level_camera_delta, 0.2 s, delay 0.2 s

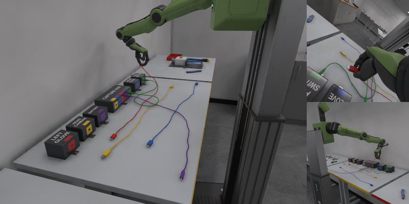R -71 338 1347, 6 100 -3, 97 -6 -22, 9, tips 15 34 124, 24 60 125, 6 57 125, -10 42 56. Base. Camera 517, 0 41 91, 100 1 0

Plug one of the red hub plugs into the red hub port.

R499500499500500500491t502518493i498490497m500492496r500500500 B474497639
